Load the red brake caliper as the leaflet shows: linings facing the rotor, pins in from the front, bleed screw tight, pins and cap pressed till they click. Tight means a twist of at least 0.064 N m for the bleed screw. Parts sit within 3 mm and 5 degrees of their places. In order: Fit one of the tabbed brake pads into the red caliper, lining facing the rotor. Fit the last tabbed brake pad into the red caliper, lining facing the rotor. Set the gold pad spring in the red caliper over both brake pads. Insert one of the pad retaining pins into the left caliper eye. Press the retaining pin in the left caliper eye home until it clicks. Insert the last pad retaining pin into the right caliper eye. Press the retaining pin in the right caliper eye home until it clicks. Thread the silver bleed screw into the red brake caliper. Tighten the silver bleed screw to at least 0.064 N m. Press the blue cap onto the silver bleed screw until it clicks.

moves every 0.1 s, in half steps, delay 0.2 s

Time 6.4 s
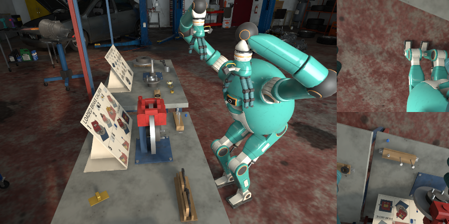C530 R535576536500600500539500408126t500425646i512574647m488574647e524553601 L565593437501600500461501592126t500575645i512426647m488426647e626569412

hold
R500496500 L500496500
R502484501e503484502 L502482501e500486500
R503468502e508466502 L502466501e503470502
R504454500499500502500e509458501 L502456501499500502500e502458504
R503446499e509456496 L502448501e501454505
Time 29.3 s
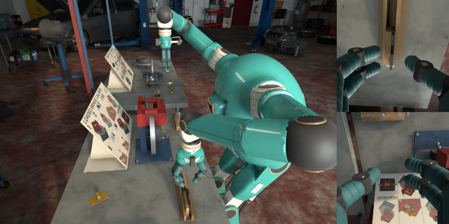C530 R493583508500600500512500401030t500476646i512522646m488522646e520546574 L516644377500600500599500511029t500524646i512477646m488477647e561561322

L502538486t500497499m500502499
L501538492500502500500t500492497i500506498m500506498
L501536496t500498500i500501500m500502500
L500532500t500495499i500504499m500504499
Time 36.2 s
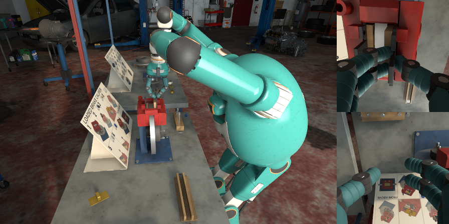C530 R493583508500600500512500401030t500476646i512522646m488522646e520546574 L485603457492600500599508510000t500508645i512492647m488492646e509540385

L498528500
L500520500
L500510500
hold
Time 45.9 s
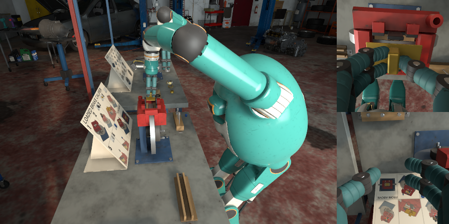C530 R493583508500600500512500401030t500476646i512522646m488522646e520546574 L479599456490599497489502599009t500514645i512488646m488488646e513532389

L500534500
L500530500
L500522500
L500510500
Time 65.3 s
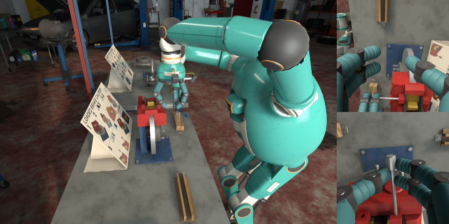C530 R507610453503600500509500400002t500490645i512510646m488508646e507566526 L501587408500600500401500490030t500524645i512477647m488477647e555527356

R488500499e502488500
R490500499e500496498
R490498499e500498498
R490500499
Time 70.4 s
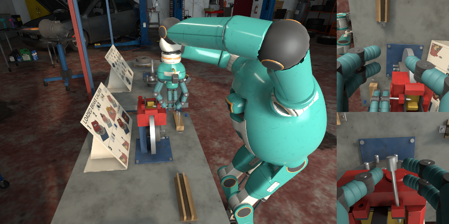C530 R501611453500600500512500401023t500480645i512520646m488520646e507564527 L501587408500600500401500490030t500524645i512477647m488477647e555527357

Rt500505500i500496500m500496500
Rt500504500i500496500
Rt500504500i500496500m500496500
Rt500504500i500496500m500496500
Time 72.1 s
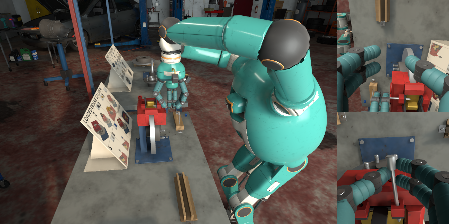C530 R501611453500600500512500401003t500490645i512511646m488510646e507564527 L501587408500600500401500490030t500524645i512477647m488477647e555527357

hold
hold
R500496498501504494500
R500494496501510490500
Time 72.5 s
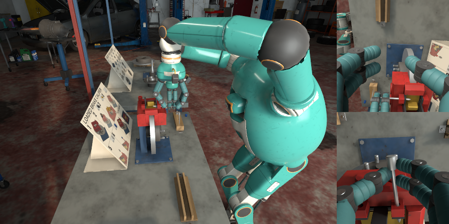C530 R501611453500600500512500401003t500490645i512511646m488509646e507564527 L501587408500600500401500490030t500524645i512477647m488477647e555527357

R500494496501512488500
R499494496501510488500
R495496495501506492500
R490500497
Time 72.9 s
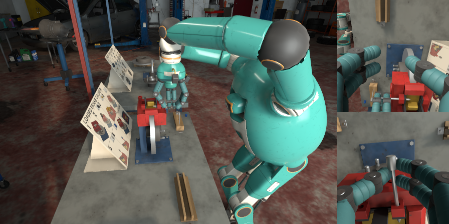C530 R501610453508600501506500400003t500490645i512511646m488509646e507565525 L501587408500600500401500490030t500524645i512477647m488477647e555527357

R490500499t500506498i500493498
R488500501t500507497i500493497
R486500498t500508497i500492497m500492497
R484500498t500510496i500491497
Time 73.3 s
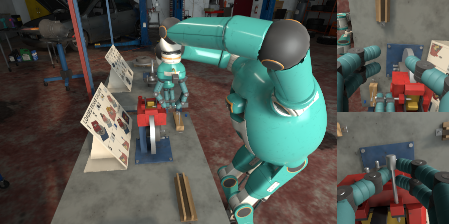C530 R500610452510599501504501400003t500490645i512511646m488509646e507565524 L501587408500600500401500490030t500524645i512477647m488477647e555527357

Rt500511495i500491496m500491496
hold
hold
hold
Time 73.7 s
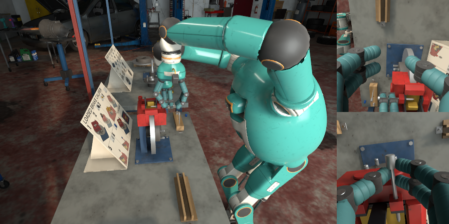C530 R498610452510599501504501400002t500490645i512510646m488509646e507565523 L501587408500600500401500490030t500524645i512477647m488477647e555527357

R498500500500500500500
hold
R498500500
hold
Rt500507497i500494498m500495498
Rt500501500i500499500m500499500
Rt500499500i500501500m500501500
Rt500497500i500503500m500503500
Rt500497500i500504500m500504500
Rt500497500
Rt500497500i500502500m500503500
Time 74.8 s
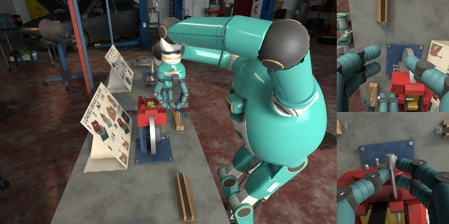C530 R498610452510599501504501400007t500488645i512512646m488511646e507565523 L501587408500600500401500490030t500524645i512477647m488477647e555527357

Rt500497500i500501500m500503500
Ri500501500
hold
R506500501t500497500i500503500m500503500
R520500502
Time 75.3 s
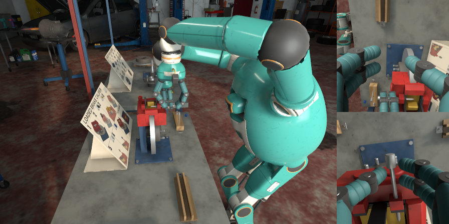C530 R498610452510599501504501400015t500484645i512515646m488515646e507565523 L501587408500600500401500490030t500524645i512477647m488477647e555527357

R535498506
R545496508
R545496510
R536498517
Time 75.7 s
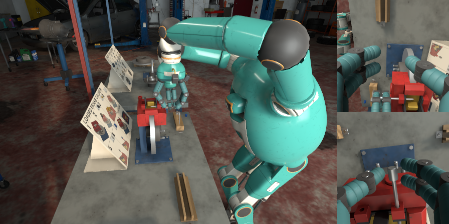C530 R505610453510600501504500400019t500481645i512518646m488517646e507565525 L501587408500600500401500490030t500524645i512477647m488477647e555527356

R519498523
R502498520
R492500513
hold
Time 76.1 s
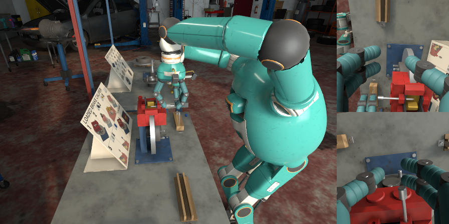C530 R509609457510600501504500400020t500481645i512518646m488518646e508565530 L501587408500600500401500490030t500524645i512477647m488477647e555527356

hold
hold
R490500499
R478500497
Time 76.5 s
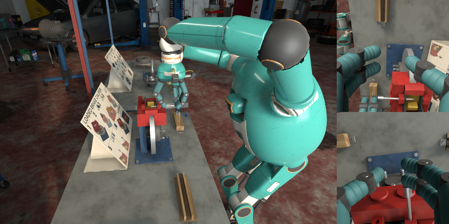C530 R509609457510599501504500400020t500481645i512518646m488518646e508565530 L501587408500600500401500490030t500524645i512477647m488477647e555527356

R470500496
R460500495
R458502495
R460502495
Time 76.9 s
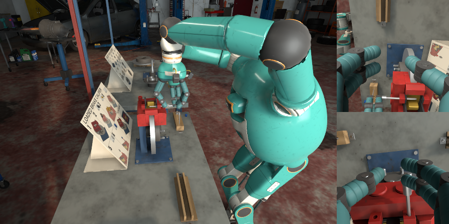C530 R505609457511599501505501400020t500481645i512518646m488518646e507565529 L501587408500600500401500490030t500524645i512477647m488477647e555527357

R466500496m500501501
R470500498
R472500499
R474500497
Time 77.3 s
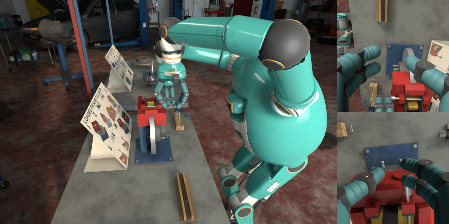C530 R499609456511599501505501400020t500481645i512518646m488518647e507566527 L501587408500600500401500490030t500524645i512477647m488477647e555527357

hold
R488502501m500501500
hold
hold
R508498503e503490508
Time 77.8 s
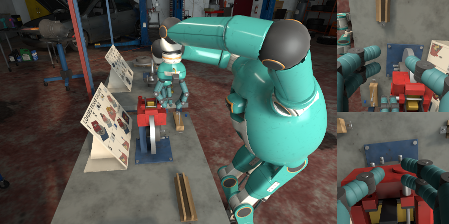C530 R497609456511599501505501400020t500481645i512518646m488518647e507566526 L501587408500600500401500490030t500524645i512477647m488477647e555527357

R530496506498506500500t500496500i500504500m500506500
R551498512492512487500
R560502519483522474500m500503500
R555504529478530465500
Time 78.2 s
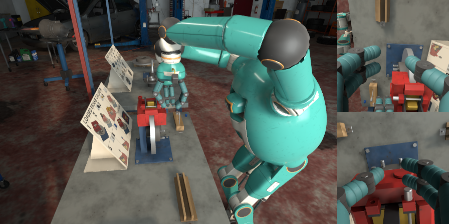C530 R503609457514599498501498400025t500478645i512520646m488521647e507566530 L501587408500600500401500490030t500524645i512477647m488477647e555527357

R546512536475534461500
R537518541471536458500
R531522542471538460500
R525526543470538462500e553548609
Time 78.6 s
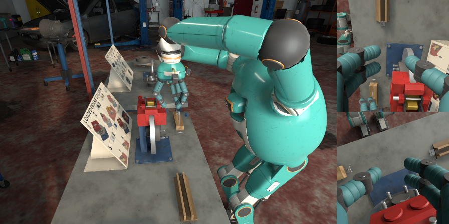C530 R514611463537589473473482405028t500477645i512522646m488522647e512576550 L501587408500600500401500490030t500524645i512477647m488477647e555527356

R521526543468538462500e566542607
R517528544468540464500
R515530544470542466500
R513532544470542466500
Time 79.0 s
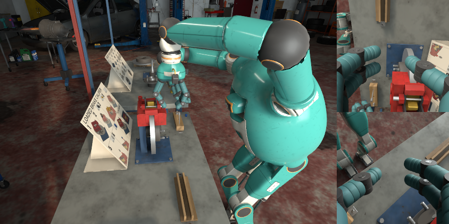C530 R520616472545567441441473424028t500477645i512522646m488522647e526585573 L501587408500600500401500490030t500524645i512477647m488477647e555527356

R511532544469544470500
R511532544471546472500
R511532542473544475500
R508528535478538479500e574486539
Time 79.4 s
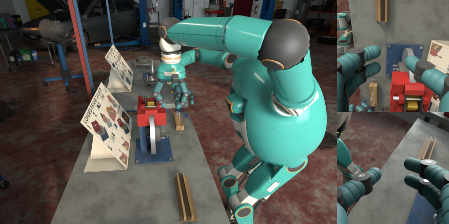C530 R522622481532541415414476455028t500477645i512522646m488522647e548588590 L501587408500600500401500490030t500524645i512477647m488477647e555527356

R505524527484530486500e553490525
R503522523485526488500e552516520
R503520523485528488500e564542520
R505522525485530488500e578552522
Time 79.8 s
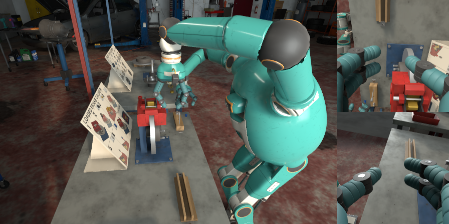C530 R523627487513525404403482482028t500477645i512522646m488522647e562588596 L501587408500600500401500490030t500524645i512477647m488477647e555527356

R505524527485532490500e583554516
R505528529485534490500e591558511
R504532535485544490500e619570502
R503540543483554490500e649588486
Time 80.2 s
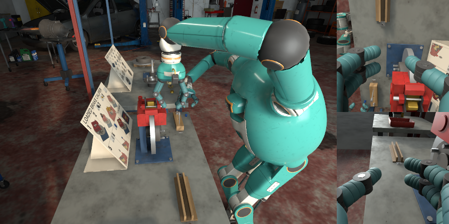C530 R524632493491514401401489508028t500477645i512522646m488522647e580600600 L501587408500600500401500490030t500524645i512477647m488477647e555527356

R502546549483558490500e662594461
R498550550487558492500e659592437
R494554548491556495500e643586417
R490558545494552497500e621578404
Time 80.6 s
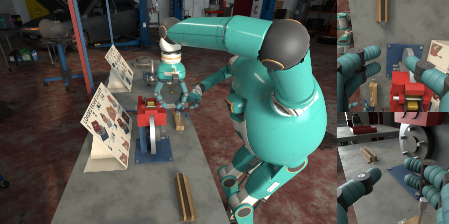C530 R523641504451505413413498549028t500477645i512522646m488522647e614619591 L501586409500600500401500490030t500524645i512477647m488477647e555527357

R486548531496540498500e576558419
R486536514498526498500e535536448
R492522503500512500500e511516477
R498508500500504500500e503504494
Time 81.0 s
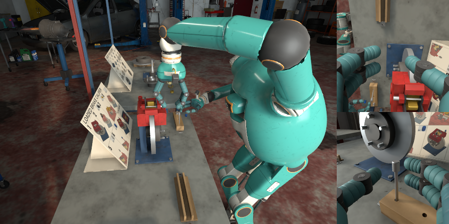C530 R520652512427503432432502573028t500477645i512522646m488522647e631632574 L501587408500600500401500490030t500524645i512477647m488477647e555527356

hold
hold
R495504491t500503500i500497500m500497500
R490510483t500504499m500497499
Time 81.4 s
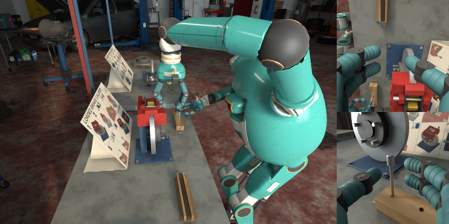C530 R520653512425503433433502575028t500477645i512522646m488522647e632633573 L501587408500600500401500490030t500524645i512477647m488477647e555527357

R484510480t500502500m500497500
R482508480t500504499i500497499m500496499
R482506480t500499500i500500501m500500501
R484502484t500500501i500500501m500501500
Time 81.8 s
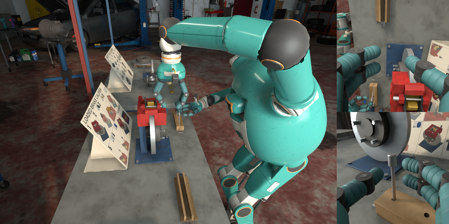C530 R516655508425503433433502575022t500480645i512519646m488519647e628636573 L501587408500600500401500490030t500524645i512477647m488477647e555527357

R489500491i500501500m500501500
hold
hold
Rt500505500i500496500m500496500
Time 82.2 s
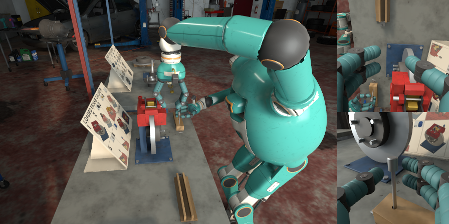C530 R514655505426503433433502575022t500480646i512519646m488519646e624638573 L501587408500600500401500490030t500524645i512477647m488477647e555527357

Rt500506499m500495500
Rt500506499i500496500
Rt500506500i500495500m500495500
Ri500495500m500495500
Rt500504500m500495500
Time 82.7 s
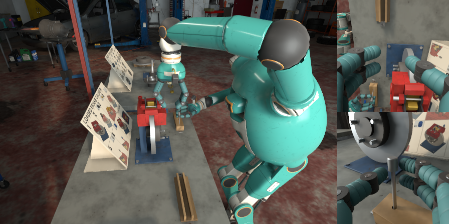C530 R514655505425503433433502575011t500486645i512515646m488514647e624638573 L501587408500600500401500490030t500524645i512477647m488477647e555527357

Rt500501500i500499500m500495500
Rm500495500
Rm500495500
Rt500504499i500497499m500498499
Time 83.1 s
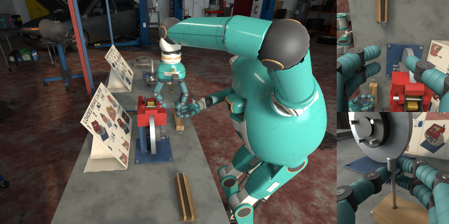C530 R514655505425503433433502575006t500488646i512513647m488509647e624638573 L501587408500600500401500490030t500524645i512477647m488477647e555527357

Rt500509496i500493497m500495497
Rt500514494i500490496m500492496
Rt500513494i500490496m500491496
Rt500510495i500491497m500492496
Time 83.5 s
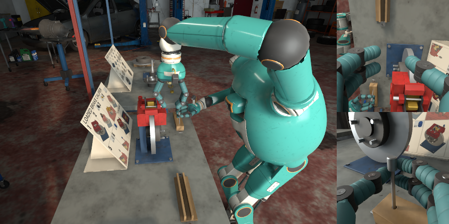C530 R514655505425503433433501575003t500490645i512512646m488508646e624638573 L501587408500600500401500490030t500524645i512477647m488477647e555527357

Rt500508496i500493497m500493497
hold
Rt500508497i500493498
R500496500
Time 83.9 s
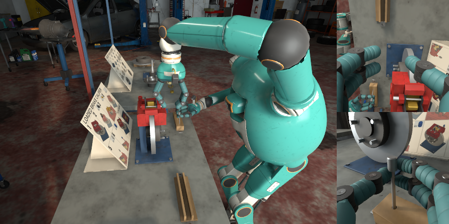C530 R514655505425503433433501575003t500490645i512512646m488508646e624638573 L501587408500600500401500490030t500524645i512477647m488477647e555527357

R500480500
R500464500500498500500
R498454500500496498500
R498446498500490500500
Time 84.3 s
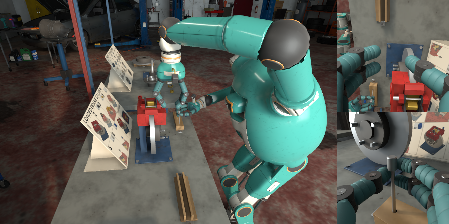C530 R514651505426503433433501574003t500490645i512512647m488508646e623635576 L501587408500600500401500490030t500524645i512477647m488477647e555527357

R499442490502470502500
R502440480504450502500t500509496i500492497
R501446474508440503500t500510495i500491496m500493497e399454552
R501452472511438507500t500511495i500490496m500492497e389460537
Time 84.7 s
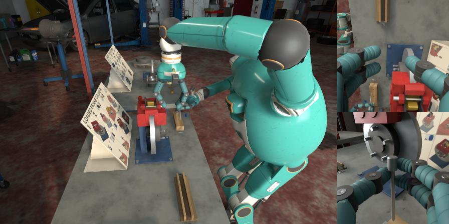C530 R514638503442504419419500558003t500490645i512512647m488508646e611625589 L501587408500600500401500490030t500524645i512477647m488477647e555527357

R502458470515438512500t500510496i500491497m500493497e382464524
R502460470519438512500t500508496i500493497m500494497
R500464470522440517500t500508497
R500466470524444519500t500509496i500492496
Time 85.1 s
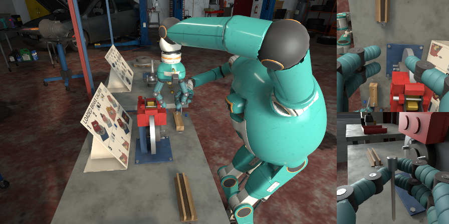C530 R516629496485512402401490514002t500490645i512512647m488508646e585616595 L501587408500600500401500490030t500524645i512477647m488477647e555527357

R501468472528446522500t500508497i500492497m500495498
R501468472529446526500
R502470470529448528500
R502470468531450530500
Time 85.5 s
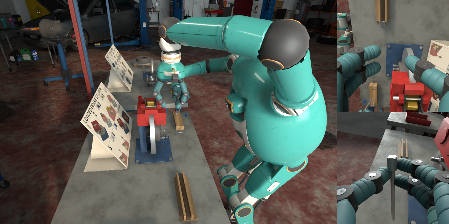C530 R516622489523532408408476469003t500490645i512512646m488508646e559608592 L501587408500600500401500490030t500524645i512477647m488477647e555527357

R500470468530452532500
R500470468530454536500t500510496i500491497m500494498
R502472466532456538500t500508496i500492497
R504472466532458538500e416448427
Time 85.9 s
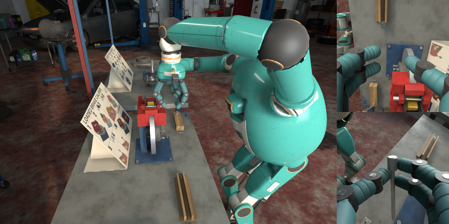C530 R517617483542560432434469432003t500490645i512512646m488508646e536602579 L501587408500600500401500490030t500524645i512477647m488477647e555527357

R502474466531458540500t500508496e425438424
R502474466529460542500e433438419
R500476464529462542500
R499478462529462544500
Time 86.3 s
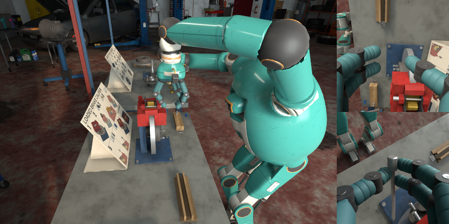C530 R517612476537585463469474409003t500490645i512512647m488508646e519590563 L501587408500600500401500490030t500524645i512477647m488477647e555527357

R495478459529462546500e460416413
R491482459527464544500e475396422
R484492468522472537500e489412440
R480500479517480528500t500508497e497442459
